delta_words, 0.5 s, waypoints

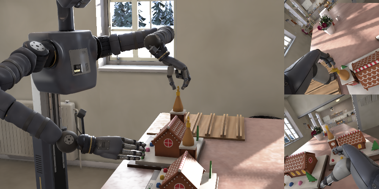R -53 456 1210, 57 44 69, 81 -20 -55, 96, tips 15 -12 123, 21 106 124, 4 106 125, -13 107 122, -28 104 102. L 151 306 1535, 5 100 -2, -98 6 20, 22, tips 16 -28 124, 24 -65 125, 6 -65 125, -10 -40 62, -21 -39 56. Base. Camera 1480, 0 22 98, 100 2 0

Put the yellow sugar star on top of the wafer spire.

R right 0i500500500r500500500 L right 4 up 44 away 23 cw 5 open 38t499519500i500481500m500481500r500500504l500500504 B500500500
